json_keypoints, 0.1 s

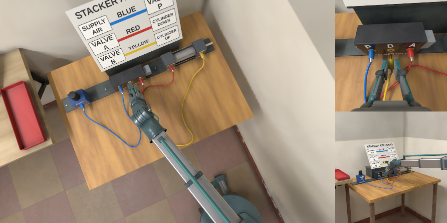R 999 218 62, 70 0 -71, 0 -100 0, 14. Base. Camera 693 171 1090, 14 -6 -99, -41 -91 0
{"arm": {"points": [914.4, 218.3, 147.6, 998.7, 235.5, 62.2, 998.6, 201.0, 62.2]}, "base": [0.0, 0.0, 0.000]}

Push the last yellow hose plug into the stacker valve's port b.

{"arm": {"points": [919.7, 218.0, 147.6, 1004.0, 228.0, 62.2, 1004.0, 208.0, 62.2]}, "base": [-0.1, 0.0, 0.000]}
